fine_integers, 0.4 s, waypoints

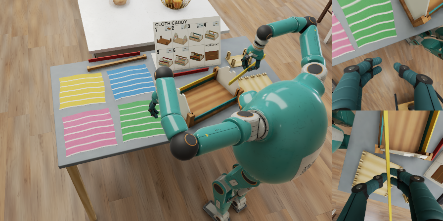R 315 -173 1068, 7 1 -100, 99 12 7, 0, tips 0 -7 145, 12 10 146, -12 10 146. L 314 418 1104, 1 0 -100, -70 -72 -1, 26, tips 0 22 145, 12 -21 146, -12 -21 147. Base. Camera -293 929 2090, 48 -42 -77, -62 -79 5
31460,-17276,106764,20591,23142,770,0,0,-716,14517,1152,989,14646,-1151,977,14609,31422,41755,110404,-29069,11845,-115,2562,0,2183,14539,1151,-2091,14638,-1151,-2088,14681,0,0,0

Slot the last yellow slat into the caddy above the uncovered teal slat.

28827,-1766,105160,22678,21034,670,0,0,1474,13228,1151,-892,13764,-1152,-813,13713,31419,41756,110427,-29076,11851,-127,2599,0,2135,14557,1152,-2102,14633,-1152,-2099,14676,0,13,-1
